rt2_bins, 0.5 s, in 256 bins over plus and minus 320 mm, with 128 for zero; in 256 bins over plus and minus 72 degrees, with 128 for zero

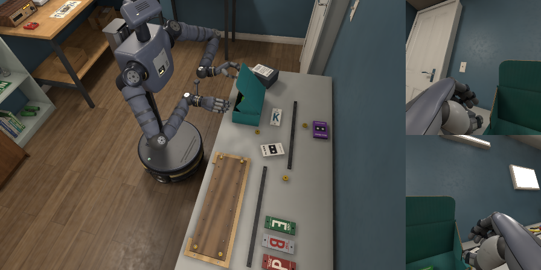R 517 -55 146, 87 36 -34, 50 -56 66, 23, tips 15 28 124, 21 66 126, 4 66 125, -13 66 122, -27 68 109. L 496 193 143, 94 -16 -31, -33 -68 -65, 21, tips 15 -29 124, 21 -65 125, 4 -65 125, -13 -65 121, -27 -67 109. Base. Camera 836 -947 1135, -29 53 -80, 92 39 -8

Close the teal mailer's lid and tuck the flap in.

0 127 129 130 126 128 129 191 128 128 128 128 128 128 128 128 128 128 128 128 128 128 128 128 129 129 128 128 128 198 128 128 128 128 128 128 128 128 128 128 128 128 128 128 128 128 128 128
